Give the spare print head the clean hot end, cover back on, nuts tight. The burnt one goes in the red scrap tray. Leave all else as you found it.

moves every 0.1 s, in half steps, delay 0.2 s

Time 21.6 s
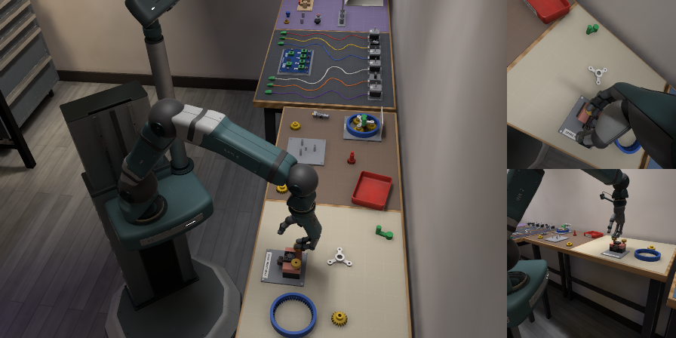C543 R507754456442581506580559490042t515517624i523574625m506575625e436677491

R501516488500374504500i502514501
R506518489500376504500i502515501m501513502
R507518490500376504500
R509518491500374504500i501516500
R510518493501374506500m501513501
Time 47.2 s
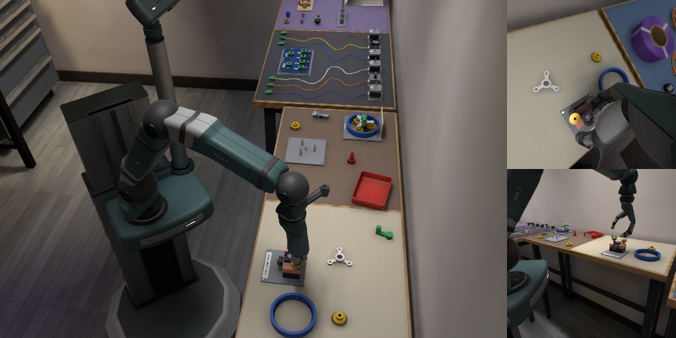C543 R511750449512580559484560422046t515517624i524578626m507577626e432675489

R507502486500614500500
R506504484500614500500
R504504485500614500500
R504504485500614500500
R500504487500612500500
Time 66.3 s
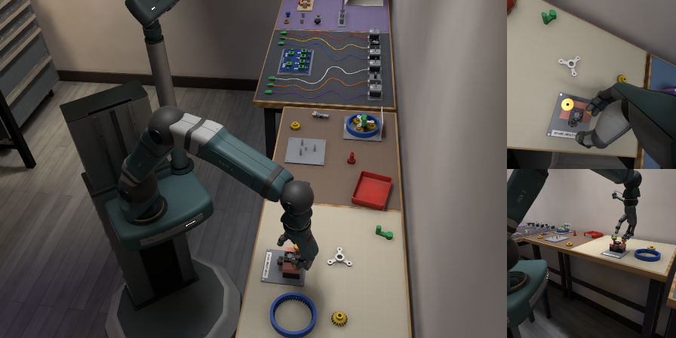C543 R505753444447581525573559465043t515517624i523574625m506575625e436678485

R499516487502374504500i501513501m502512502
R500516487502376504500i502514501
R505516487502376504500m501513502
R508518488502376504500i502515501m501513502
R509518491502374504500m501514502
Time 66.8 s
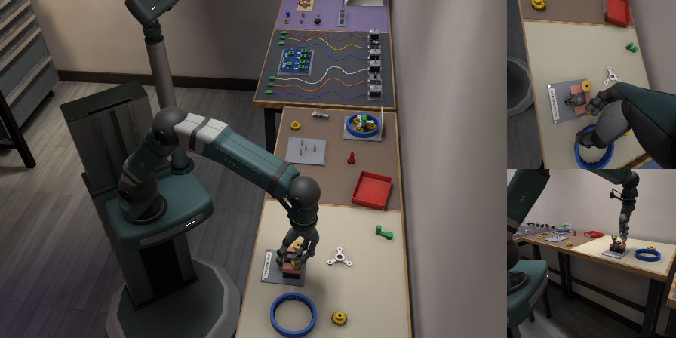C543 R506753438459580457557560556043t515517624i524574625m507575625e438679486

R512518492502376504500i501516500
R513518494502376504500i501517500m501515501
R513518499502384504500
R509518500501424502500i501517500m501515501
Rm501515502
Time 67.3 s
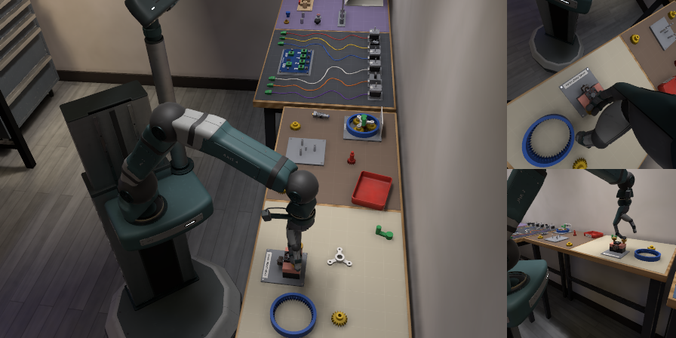C543 R511753437517580442479561577044t515517624i524575625m507576625e436677489

R503518501i502518500m501515502
R503518501501498502500
R503516501m501516502
R501504502m500516502
R500494504501506502500i501519500
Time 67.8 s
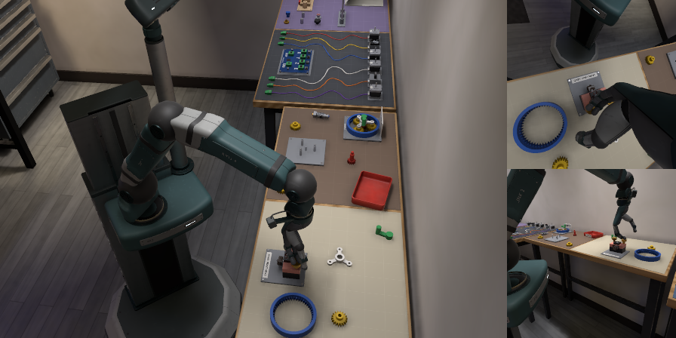C543 R511753437520580443475561575044t515517624i524576625m507577625e436677489

R495494504501548502500
R490500502500594500500i501511500m500508501
R489504501500616500500i501506500m500503501
R490506502500622500500i501503500m499500501
R493506503500622500500i500501500m499497500
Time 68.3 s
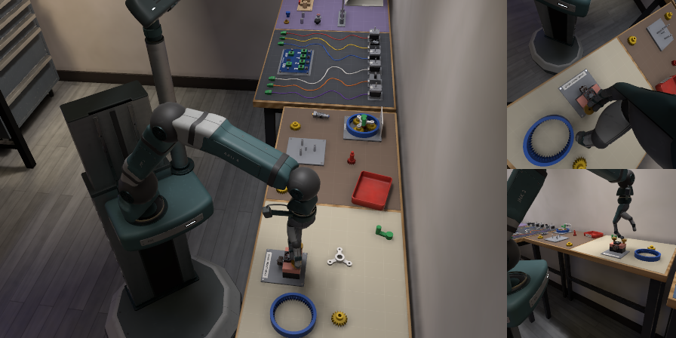C543 R508751438486580441518560578056t515517624i525587626m507588627e437678488

R491506504500622500500i500499500m499495500
R494506505500622500500i500498500m500494499
R494504507500622500500i499497500m500494499
R499502507500622500500i499497500m500494499
R500502509499622498500i499497500
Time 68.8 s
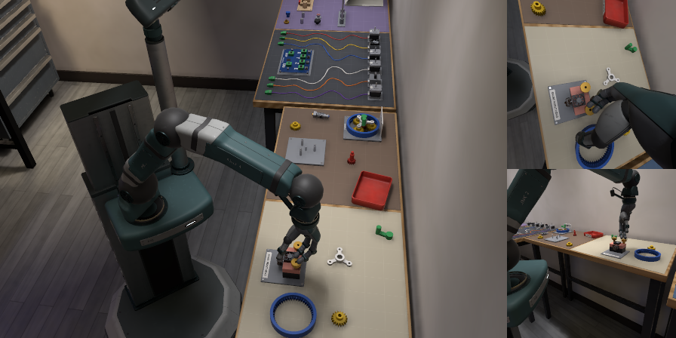C543 R504751442440580494579560509050t515517624i524583626m506581626e439680485

R502500508499622498500i500496500
R504500509500622500500i500496500
R509500509500620500500
R510500508500620500500
R509500505500620500500
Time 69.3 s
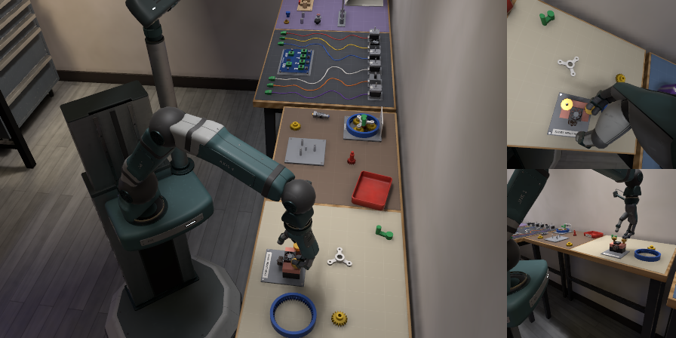C543 R507752446468580551543560433046t515517624i524578626m506578626e435678485

R510500502500622500500
R511500499500622500500
R510500498500622500500
R508500494500622500500
R509500491500622500500
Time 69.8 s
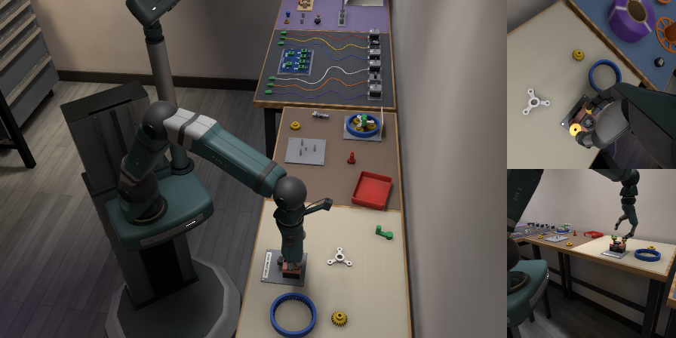C543 R511752447525580555466560428046t515517624i524578626m506578626e431675488

R507500492500622500500
R505502491500614500500
R503514492500572500500
R503524497500518500500
R500520504500454500500
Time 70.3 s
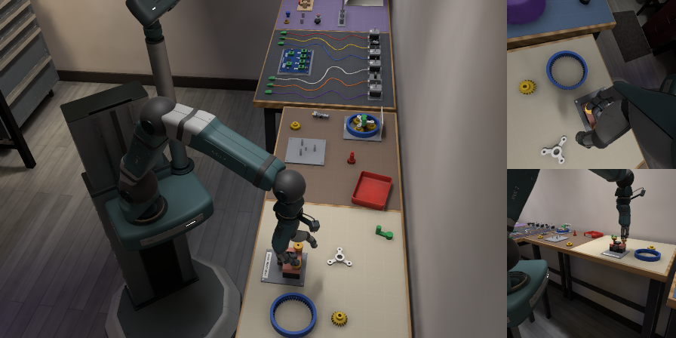C543 R514753443560580509421560488044t515517624i524576626m506577625e431674490

R502518510500406500500i500503500
R501514513500382500500i500505500m501504501
R500514513500376500500m501505501
R494514511500376500500i500506501m501506501
R492514510500376500500i500507501m501507501
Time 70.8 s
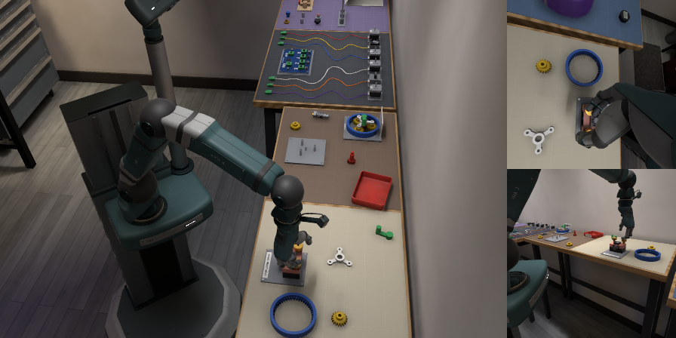C543 R512753446537580548452560437042t515517624i524574624m506574624e431675489

R491514509500374500500m501507502
R489514505501374502500i500508501m501507502
R490516502501376502500m501508502
R488516499501376502500i501508502m501508502
R489516494501376502500i501509502m501509502
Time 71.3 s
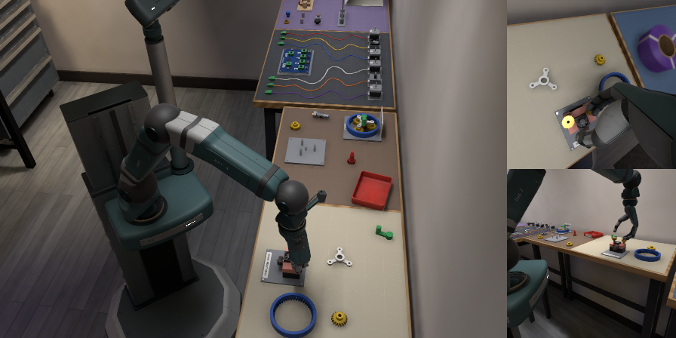C543 R507753447474580553536560428043t515517624i523575624m506574624e435677486

R490516493502374504500m501510502
R491516491502374504500i502511501
R495516489502376504500m501510502
R497516488502376504500i502512501m501511502
R499516487502376504500i502513501
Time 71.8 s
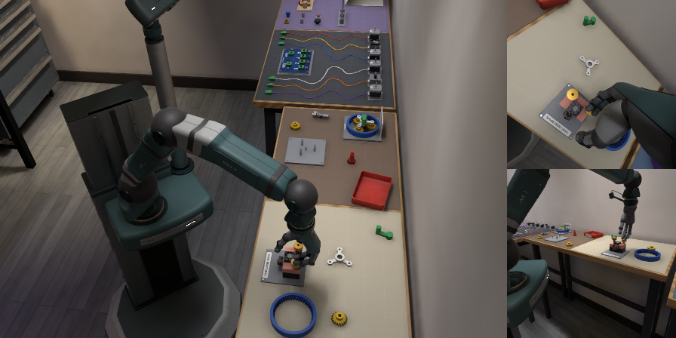C543 R504753442441581499581559500043t515517624i523574625m506575625e438679485

R503516488502376504500m501512502
R506516489502374504500i502514501m501512502
R508516490502374504500m501513503
R509516491502376504500i502515501
R511518495502376504500
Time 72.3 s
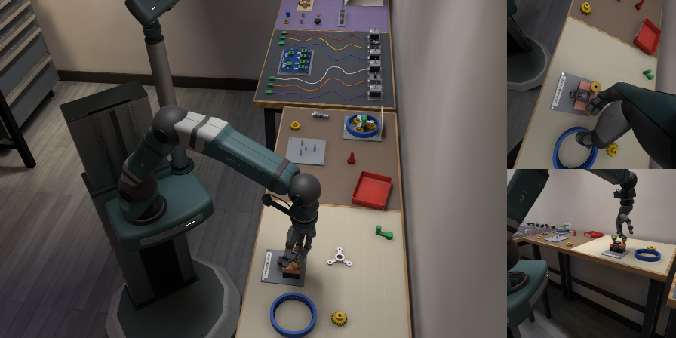C543 R508753437481580442527560575044t515517624i523575625m507576625e438678488

R512518497502384504500i502515501m501513502
R508518498501426502500
R505520498501470502500i503516500m501514502
R504520498
Rm500514502
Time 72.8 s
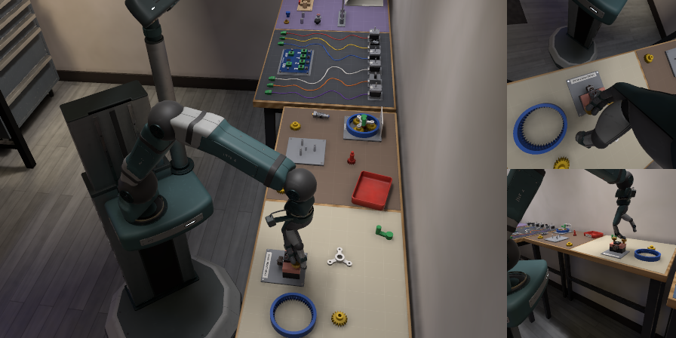C543 R511753437520580443475561575044t515517624i524576626m507576625e436677489

R501518497i502516500
R500506500i502517500
R499494503500506500500
R495494502500548500500
R490500502500594500500m499508500
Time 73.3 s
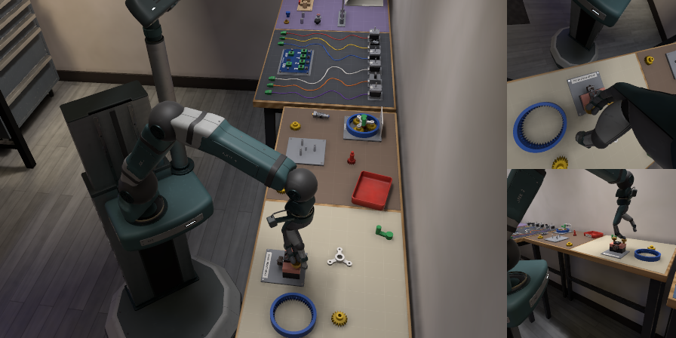C543 R511752437519580443476560576050t515517624i525581626m507582627e435677489

R491504500500616500500i500506499m499503499
R489504501500620500500i500503500m499500499
R491504504500622500500i500502500m500498500
R494504505500622500500i499500500m500496500
R496504506500622500500i499499500m500495500
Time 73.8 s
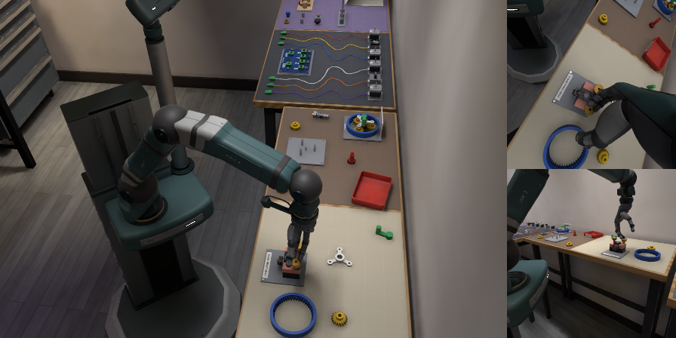C543 R506751439462580453550560562054t515517624i525585626m506586626e438679487

R494504507500622500500i499498500m500493499
R497502508500622500500i499497500m500494499
R500500509500622500500i499497500
R502500510499622498500i499496500
R504500509499622498500i500496500
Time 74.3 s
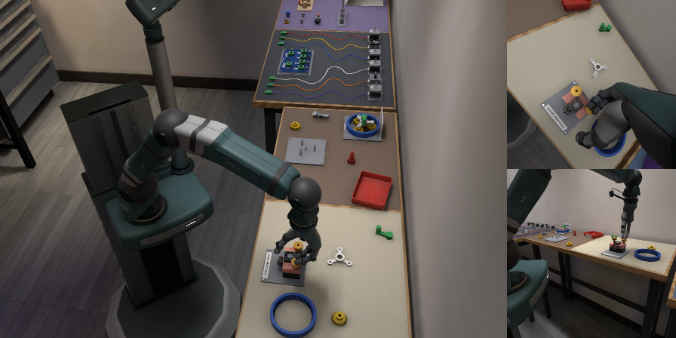C543 R505751444443580520575561474048t515517624i524581626m506578625e438679485

R506500508500622500500
R510500507500622500500
R511500504500622500500
R510500502500620500500
R511500499500620500500
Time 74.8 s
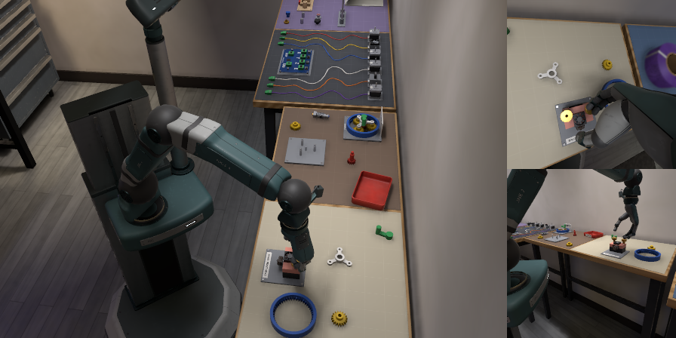C543 R508751447487580559517560422046t515517624i524578626m506578625e433677487

R513500499500620500500
R509500496500622500500
R508500494500622500500
R505500491500622500500
R505502491500614500500
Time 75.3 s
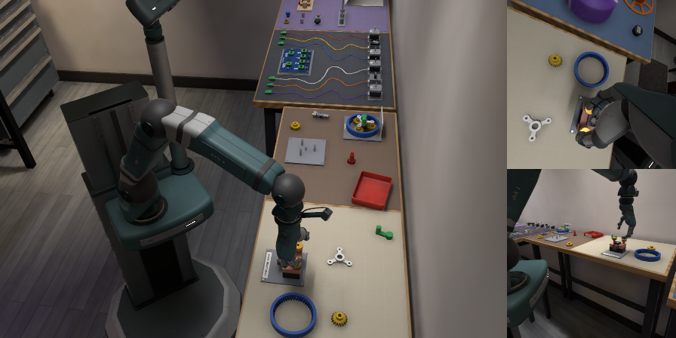C543 R513751445551580533433560457046t515517624i524578626m506578625e431674490

R503514492500572500500
R504524498500518500500
R502520504500456500500
R502518510500406500500
R501516513500382500500i500504500
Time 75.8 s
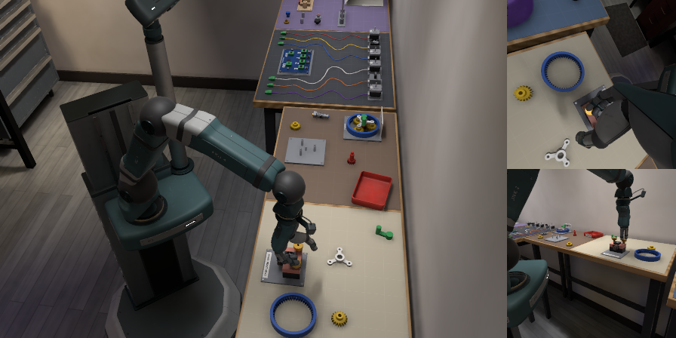C543 R513753444556580521426560471042t515517624i524574625m506574624e431674490

R500514513500376500500m501504501
R497514512500374500500i500506501m501505502
R494514511500374500500m501506502
R491514509500376500500i500506502m501506502
R490516507501376502500m501506501
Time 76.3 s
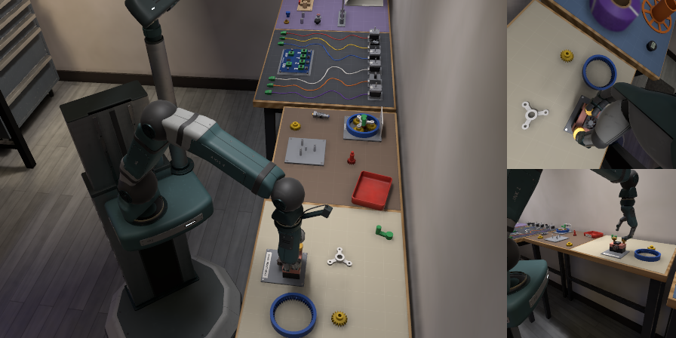C543 R510753447506580560493560420043t515517624i523575625m506575625e432676487

R490516502501376502500i501507501m501507501
R489516501501376502500
R488516497501376502500i502508501m501508502
R489516494502374504500i502509501
R492516493502374504500m501509502
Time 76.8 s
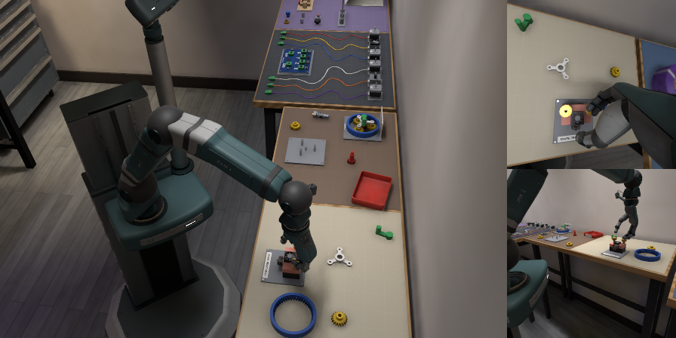C543 R505753445454581536564559450043t515517624i523574625m506575624e436678485

R494516492502374504500i502510501m501509502
R498516490502376504500m501510502
R499516489502376505500i503511501
R501516488502376505500m501511502
R504516489502376504500i503512501
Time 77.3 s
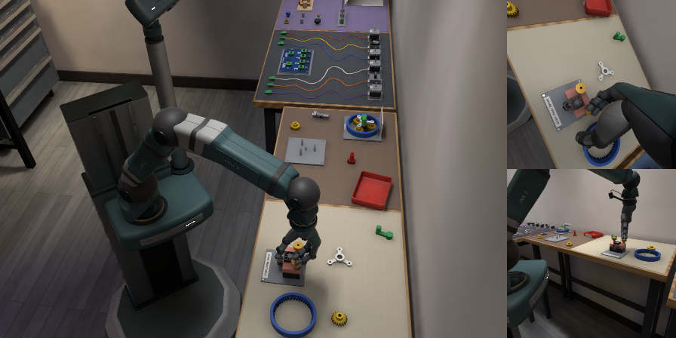C543 R505753440447581473573559534043t515517624i523575625m507575625e438679486

R507516490502376504500m500512502
R509516491502374504500i502513501
R510518493502374504500m500512502
R511518495501384502500i502514501m500513502
R509518496501426502500
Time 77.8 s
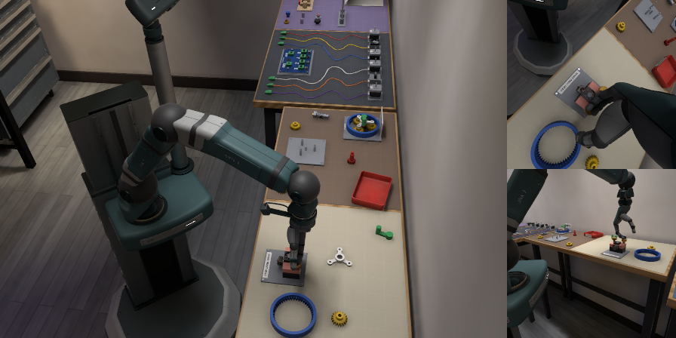C543 R510753437507579440492561579044t515517624i524575625m507575625e437677489

R505518496501470502500m500513502
R504518498501492502500i503514501m500513502
hold
Ri503515501m500513502
Rm500513502
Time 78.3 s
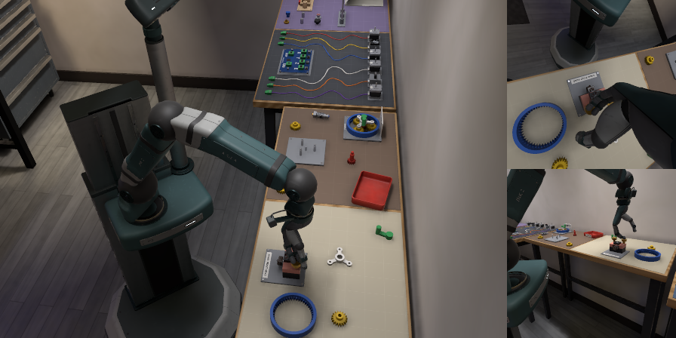C543 R511753437520580443475560576044t515517624i524576625m507577625e436677489

Rm500513502
R501520497500488500500
R504518500500446500500
R507516501500416500500i502516500m500513502
R507514501500438500500
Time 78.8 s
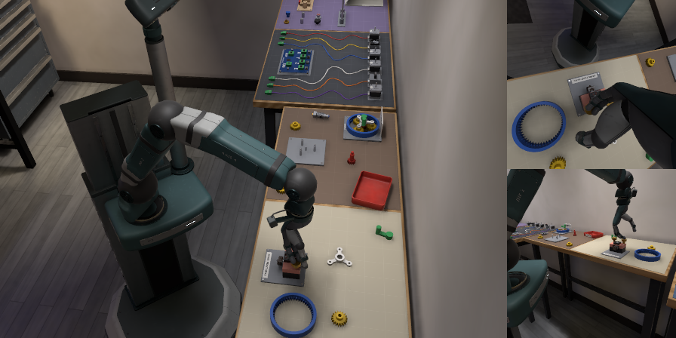C543 R512752438533580449457560567045t515517624i525576626m506577625e435676490

R504512498
R501510497i501514500
R499508498500498500500
R498506501i500513500m500509501
R498502501i500512500
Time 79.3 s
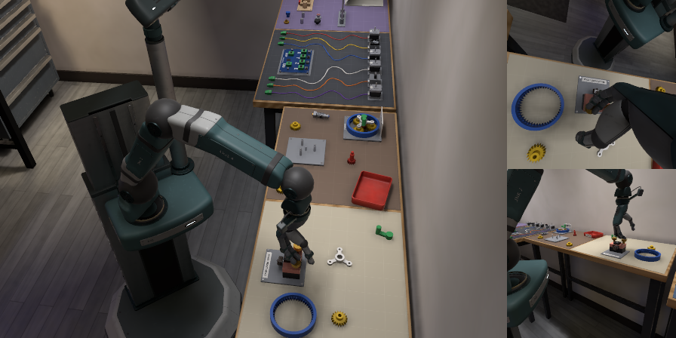C543 R513752438541580456446560558049t515517624i525580626m506581626e434676490

R498498501i500510500m501506500
R500496500500500500500m501504500
R499490503500504500500i501505499m501501499
R499488503498512496500i500502499m500495499
R500492504497528493500i500494499m500492499
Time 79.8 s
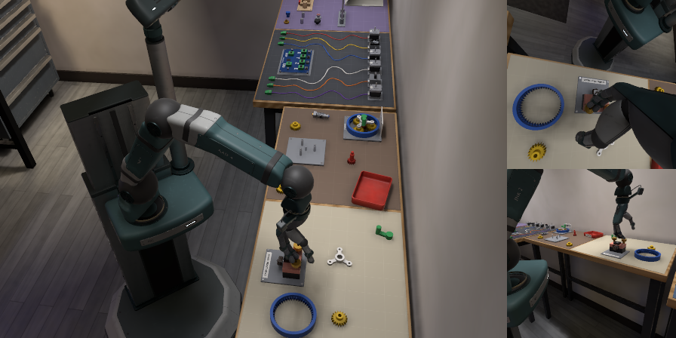C543 R513750439541580455446560559056t515517624i524588626m507587626e433675490

R501498506495546489500i499490500m499492499
R502500508496560486500
R501500506499568483500i500494500m500498500
R501500506500572480500
R502500505502572479500i500499500
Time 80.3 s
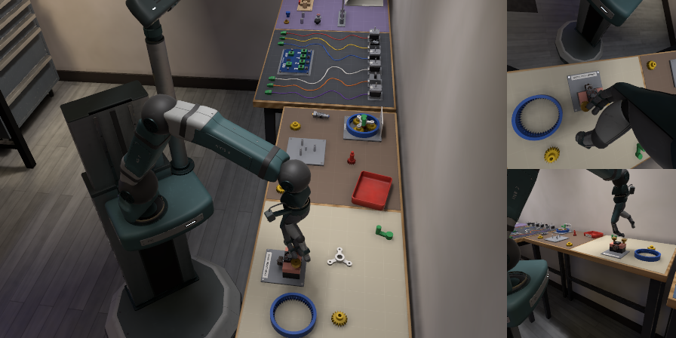C543 R512749439525575438483566573046t515517624i524578626m506578625e431674493

R503500507504572480500
R505500506506572480500
R502500505507570477500
R502498504509570476500
R501498502511570475500
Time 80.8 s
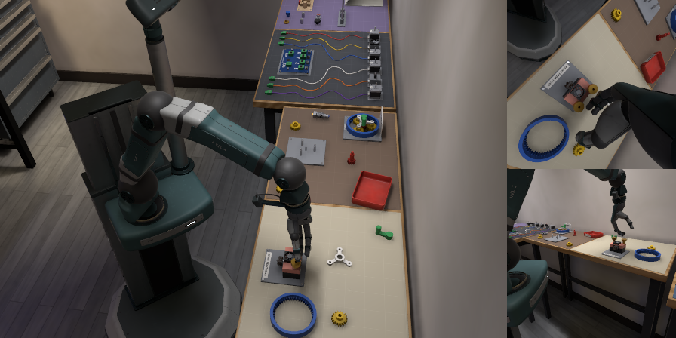C543 R512749441494576435549559564046t515517624i524578626m507578625e428672494

R500500500513570474500
R500498500514570474500
R498496501516568473500
R497496499518568472500
R497498497518568472500
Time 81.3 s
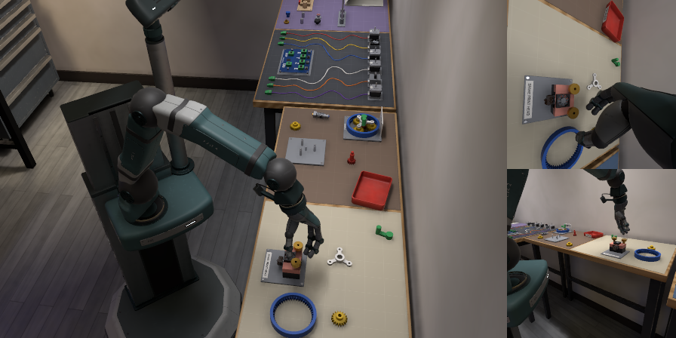C543 R511749441477587457590535524046t515517624i524578626m507578625e424670496

R495498498520566471500
R494498496521566468500
R492498497523564468500
R492502497523562468500
R493512499522554470500
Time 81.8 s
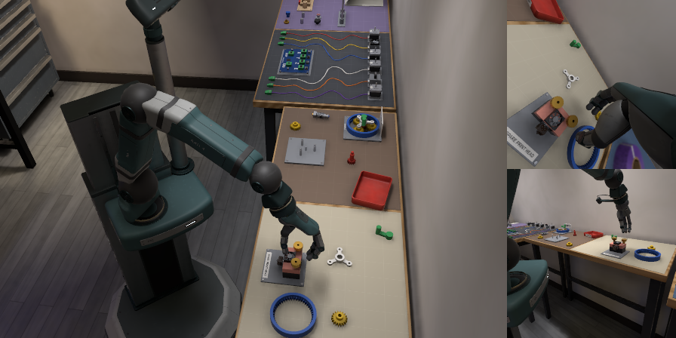C543 R510749442484597484596511475046t515517624i524578626m507578625e417668498

R493522499517544475500
R495534498510526484500
R497540499506512493500
R500534500
R498524501
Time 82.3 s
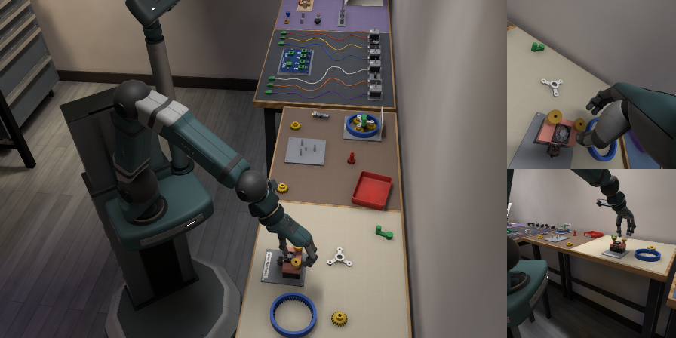C543 R509756442500600500583500445046t515517624i524578626m507578625e415668499

R498514501
R500510500
hold
R500504500
hold
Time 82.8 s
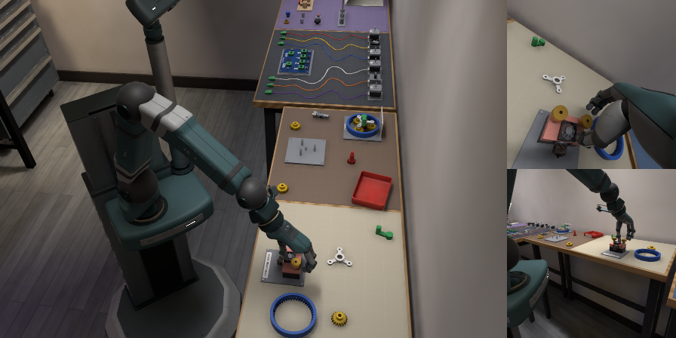C543 R509759442500600500583500445046t515517624i524578626m507578625e417668498

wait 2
Rt500504500i500495500m500495500
hold
Rt500504500i500495500m500495500
Rt500504500i500495500m500495500
Ri500495500m500495500
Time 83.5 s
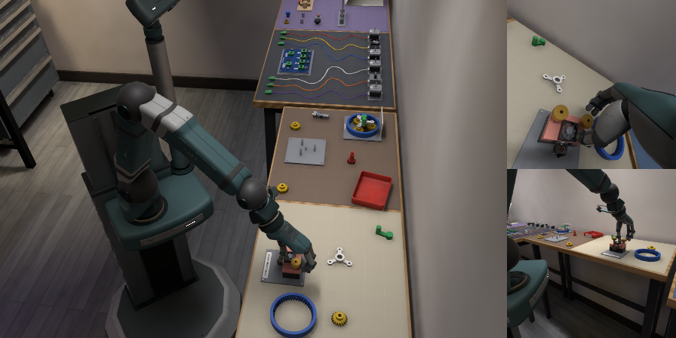C543 R509760442500600500583500445039t515520624i524573626m507573625e417668498

Rt500503500i500495500m500495500
Rt500504500i500494500m500495500
Ri500494500m500495500
Rt500504500i500494500m500495500
Rt500504500i500494500m500495500
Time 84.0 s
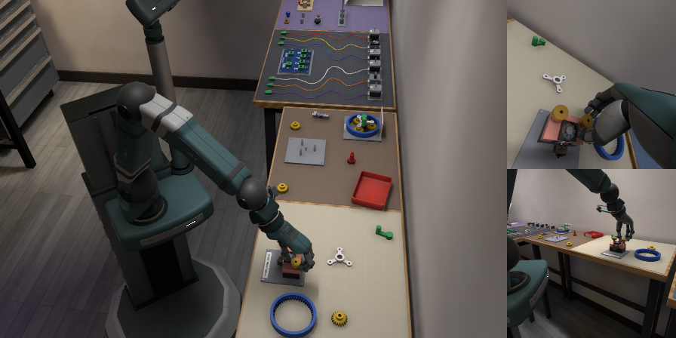C543 R509760442500600500583500445026t515525624i524566626m507566625e417668498

Rt500504500i500499500m500499500
Rt500501500
Rt500503500i499496499m500497499
Rt501507498i499493498m499494498
R500498500t501508498
